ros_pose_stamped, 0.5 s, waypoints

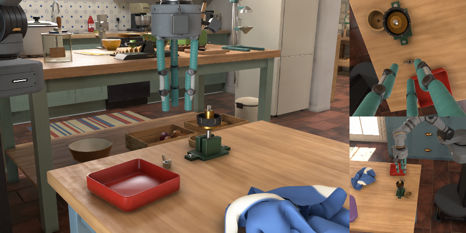R 568 239 139, 0 0 -100, 95 31 0, 38. Base. Camera 1077 -346 314, -64 73 -26, 75 66 0
pose: {position: {x: 0.5685, y: 0.2393, z: 0.1387}, orientation: {x: -0.589, y: -0.808, z: 0.000, w: 0.001}}
gripper: {position: 0.0383}
base: {forward: 0.0000, left: 0.0000, turn_left: 0.000}

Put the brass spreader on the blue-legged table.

pose: {position: {x: 0.5857, y: 0.3267, z: 0.1314}, orientation: {x: -0.472, y: -0.881, z: 0.003, w: 0.004}}
base: {forward: 0.0001, left: -0.0001, turn_left: 0.000}
